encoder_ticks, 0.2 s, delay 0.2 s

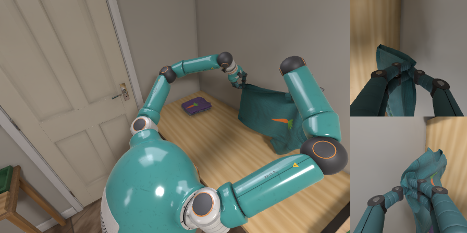R joints 135 55 -73 76 79 -85 -129, 677 -126 1207, 67 1 -74, -74 -1 -67, 0, tips 0 -7 145, 12 5 145, -12 6 146. L joints 136 65 -85 84 -95 76 51, 674 190 1148, 63 1 -78, 78 1 63, 0, tips 0 7 144, 12 -4 146, -12 -4 146. Torso joints 405. Base. Camera -89 -435 1654, 36 72 -59, 84 -52 -12
3589,2674,1218,2915,2944,1082,579,0,0,-7,145,12,5,145,-12,6,146,3595,2789,1079,3008,966,2918,2633,0,0,7,144,12,-4,146,-12,-4,146,405,0,0,2048

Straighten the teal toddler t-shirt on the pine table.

3602,2655,1221,2866,2928,1092,551,0,0,20,127,12,-15,134,-12,-16,134,3602,2777,1084,2975,961,2917,2614,0,0,-21,127,12,18,134,-12,19,133,405,0,0,2048
